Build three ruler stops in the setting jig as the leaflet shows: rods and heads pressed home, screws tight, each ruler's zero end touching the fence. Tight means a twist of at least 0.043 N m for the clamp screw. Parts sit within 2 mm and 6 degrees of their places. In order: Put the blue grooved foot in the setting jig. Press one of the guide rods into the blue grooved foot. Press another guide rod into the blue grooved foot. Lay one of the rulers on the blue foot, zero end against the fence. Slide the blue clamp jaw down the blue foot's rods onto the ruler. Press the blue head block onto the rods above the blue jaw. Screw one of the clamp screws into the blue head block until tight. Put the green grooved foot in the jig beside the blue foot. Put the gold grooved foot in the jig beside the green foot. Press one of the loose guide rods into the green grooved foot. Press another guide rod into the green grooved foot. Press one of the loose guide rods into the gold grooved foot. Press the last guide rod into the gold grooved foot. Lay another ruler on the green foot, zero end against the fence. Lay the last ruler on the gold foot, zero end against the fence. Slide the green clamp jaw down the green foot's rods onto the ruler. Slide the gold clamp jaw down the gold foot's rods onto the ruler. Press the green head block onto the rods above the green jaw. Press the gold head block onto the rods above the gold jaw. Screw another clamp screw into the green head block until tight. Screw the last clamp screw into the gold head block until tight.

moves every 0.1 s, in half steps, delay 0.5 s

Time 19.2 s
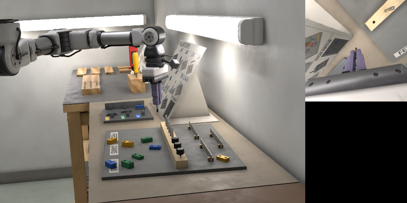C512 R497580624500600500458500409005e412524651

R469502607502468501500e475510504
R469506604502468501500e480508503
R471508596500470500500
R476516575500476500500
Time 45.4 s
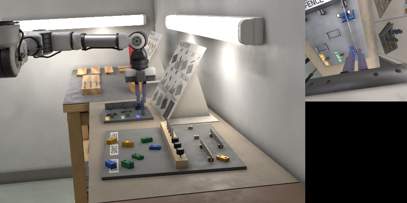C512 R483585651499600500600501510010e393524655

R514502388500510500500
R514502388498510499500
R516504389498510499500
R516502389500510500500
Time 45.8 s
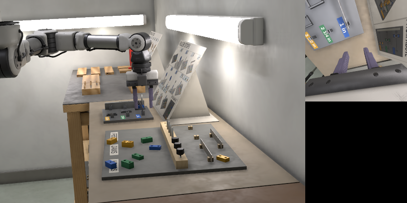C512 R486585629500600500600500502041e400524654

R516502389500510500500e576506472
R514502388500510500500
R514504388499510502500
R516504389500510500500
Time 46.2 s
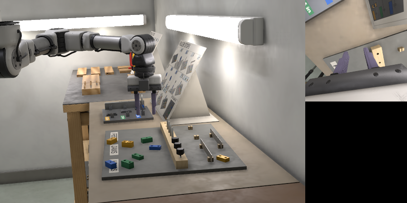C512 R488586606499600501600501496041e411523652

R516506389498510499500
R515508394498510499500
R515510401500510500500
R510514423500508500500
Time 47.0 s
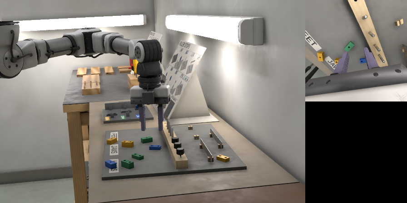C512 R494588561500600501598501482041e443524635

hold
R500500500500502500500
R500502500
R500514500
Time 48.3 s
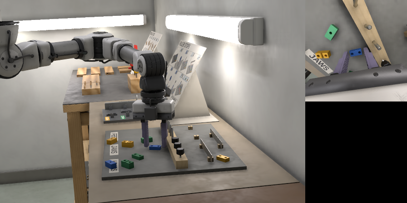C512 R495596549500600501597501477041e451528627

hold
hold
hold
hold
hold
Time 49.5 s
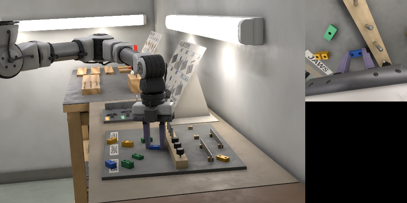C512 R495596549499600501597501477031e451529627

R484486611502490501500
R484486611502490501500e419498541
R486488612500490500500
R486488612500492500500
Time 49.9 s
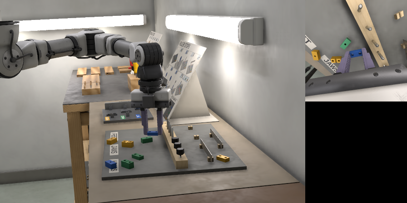C512 R494589563500600500598500481031e441524636

R484488611502492501500
R484488611502490501500
R484488611500490500500
R486488612500490500500
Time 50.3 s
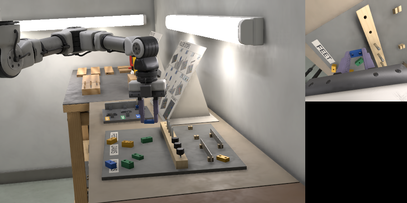C512 R491585585500600500599500488031e425523646

R486488612500490500500
R486488612502490501500e455500506
R484488611502490501500e458504506
R484488611500492500500
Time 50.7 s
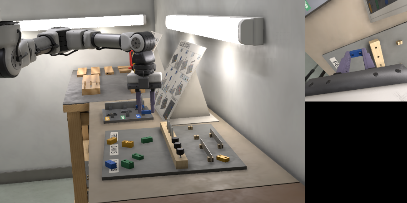C512 R488583608500600500600500494031e410522652

R484488611500492500500
R486492612500490500500
R486492612503490500500
R485494609503490500500
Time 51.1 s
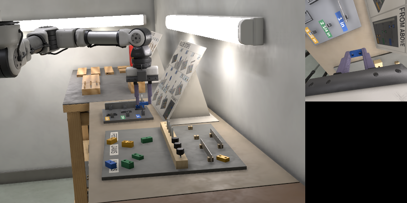C512 R485581630499600500600501501031e399521654

R484498601502492501500
R488506579500494500500
R493512552500496500500
R498510526
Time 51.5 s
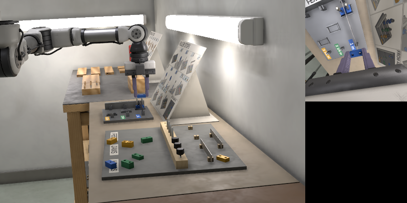C512 R482578653499600499600501507031e393521655

hold
hold
hold
R499506502501498498500
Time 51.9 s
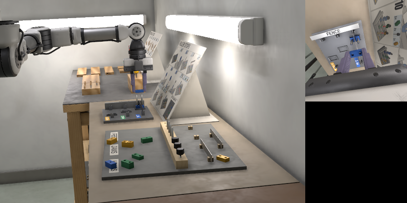C512 R480578673499600499599501513031e392521655

R499514504
R499518502
R500516500
hold
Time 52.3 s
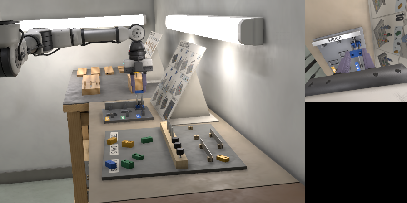C512 R479579676499600499599501514031e392522655

hold
hold
R500512500
R500524500
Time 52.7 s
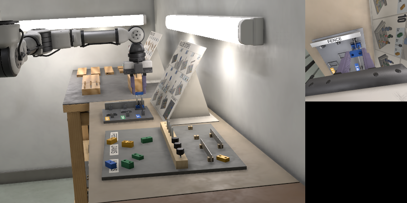C512 R479581676500600500599500515031e392523655

R500530500
R503526500
R501516498
R500508500
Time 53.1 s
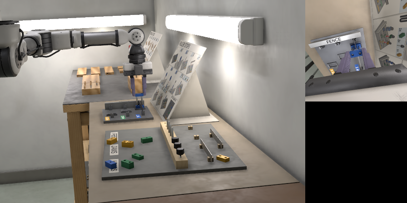C512 R479583676500600500599500515031e392524655

hold
hold
R500502500500500500510
R500502500500500500505
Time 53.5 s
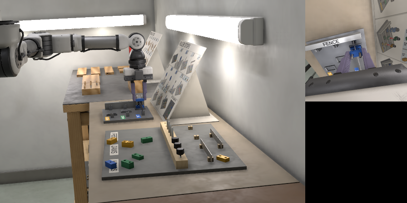C512 R479588676500600500599500515031e392526655

hold
hold
hold
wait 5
R500478500
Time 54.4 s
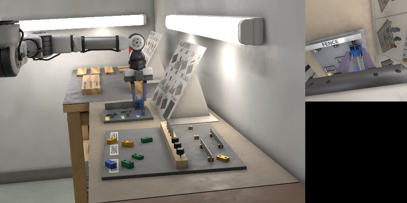C512 R479588676500600500599500515031e392526655

R500458500
R500454497
R500466490500502500500
R497480470499506502500
R496488445500512500510
R494496415500516500500e484502501
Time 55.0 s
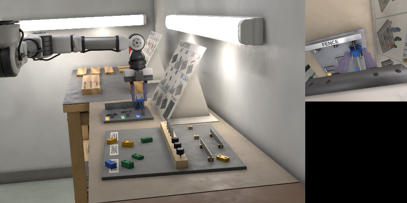C512 R479587676500600500599500515036e392526655

R493500397500520500500
R491504388500522500500
R493504387500522500500
R493506387499522502500
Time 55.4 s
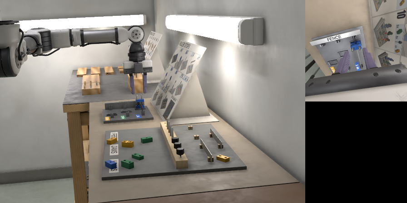C512 R479580674500600500599500513036e391522655

R494506385499522502500
R492506384499522502500
R492506384497522500500e526506499
R494506385498522499500e527508500
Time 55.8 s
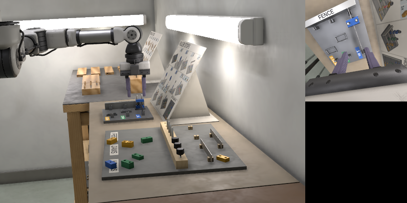C512 R478580655500600501600500500046e388522655

R493508387498522499500e537504498
R491506386500522500500e549500494
R493506387499522502500e558502493
R494506385499522502500e567502490
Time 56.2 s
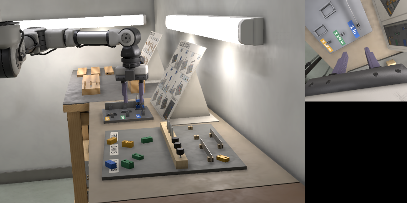C512 R476581632499600501599501485046e389521655

R493506387497522500500e570502487
R491506386500522500500e578502483
R493506387500522500500
R493506387500524500500
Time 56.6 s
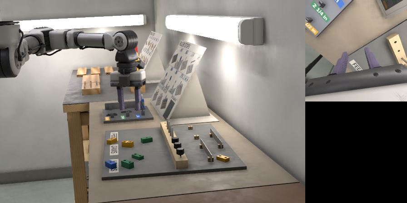C512 R474582609500600501595500470046e397522654

R493506387497522500500
R493506387497522500500
R493506387500522500500
R494506385500522500500
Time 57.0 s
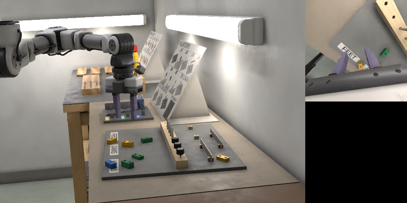C512 R472583586500600501590500456046e411522651

R492506384500522500500e600508427
R493508387497522500500
R493510387499522502500
R492512391500522500500
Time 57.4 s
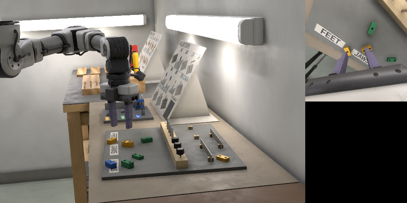C512 R470585563500600500582500442046e430522643

R491514398500520500500
R494518421498516499500
R498518446498512499500
R499514474
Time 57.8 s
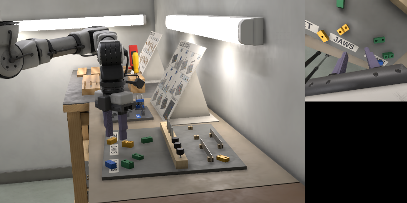C512 R468586540500600501572501430046e450523628

hold
R500500500
hold
hold
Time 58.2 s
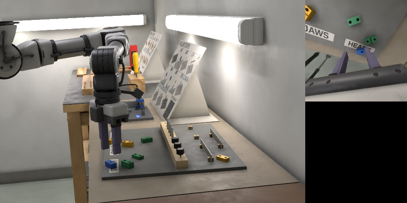C512 R467589520499600501561501421046e464524609

R501512498500502500500
R501526498
R501532498499502502500
R500526500
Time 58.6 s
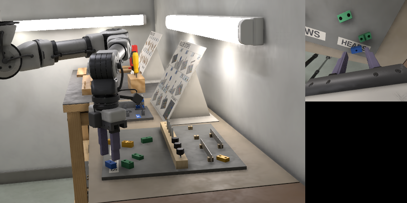C512 R467591516500600501559501419046e466524606

R500514500
hold
hold
R500500500500500500460
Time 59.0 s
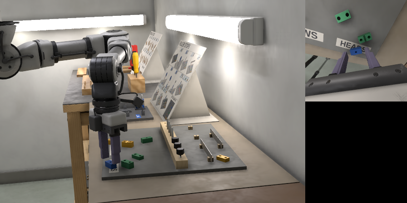C512 R467594516500600501558501419046e466526606

R500500500500500500460
R500500500500500500460
R500500500500500500461
hold
hold
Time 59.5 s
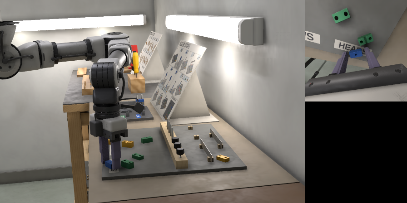C512 R467596516499600500558501419046e466528606

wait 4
R499490504
R498480513500496500500
R492476537500492500500e478490536
R486480562500488500500e462492561
R479484587500482500500e442492584
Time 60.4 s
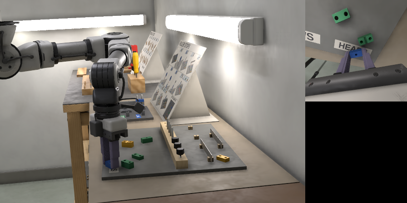C512 R467596516499600500558501419031e466528606

R476484602500480500500e424490598
R475488609502478501500
R480488613502478501500
R489488614502478501500
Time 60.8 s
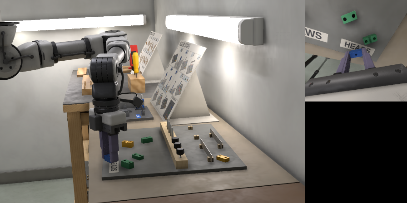C512 R466593521499600500561500421031e464526609

R495488614500478500500
R500488613500478500500
R505488614502478501500e384496555
R509488614502478501500
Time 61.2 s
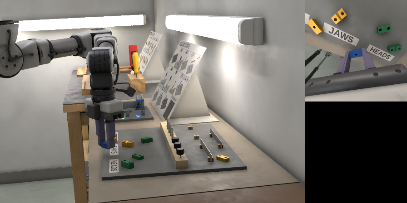C512 R461590541499600500572500430031e450524628

R510488613503478500500
R512488614501478498500
R515488614500478500500
R517488613500478500500
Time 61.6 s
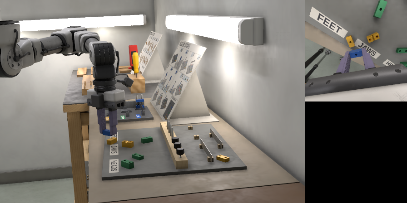C512 R461587564499600499581500442031e427522645

R519488612502478501500
R519488612502478501500e444500505
R519488612500478500500e453504502
R520488613501478498500e462504501
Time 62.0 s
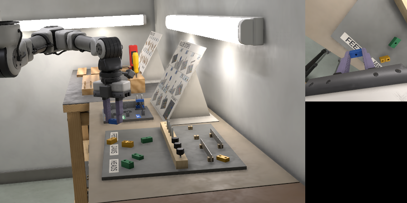C512 R463585587500600500589500455031e405521653

R520488613503478500500
R519488612503478500500
R519488612500478500500
R520488613500478500500
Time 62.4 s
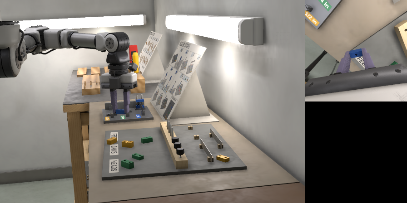C512 R467583610499600499595501469031e391520655

R520488613500478500500
R520488613503478500500
R519490612503478500500
R518494609502480501500
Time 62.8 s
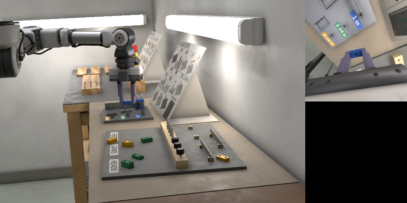C512 R471580633499600499599501485031e385520655

R519498602500482500500
R514506581501484498500
R511512556503488500500
R507510528
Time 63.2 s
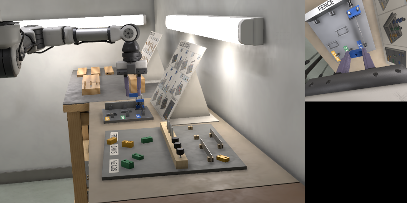C512 R476578656499600499600501500031e386520655

hold
hold
hold
hold
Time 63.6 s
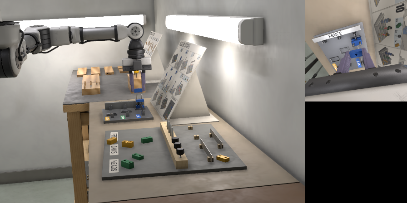C512 R479578674499600499599501512031e391520655

R500506500
R500512497
R500516497
R501514498
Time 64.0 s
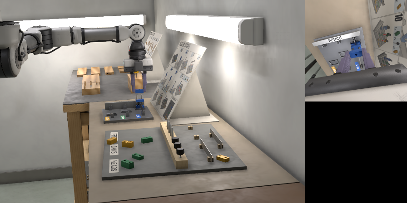C512 R479579676499600500599501514031e393520655

R500510500
hold
hold
hold
R500504500
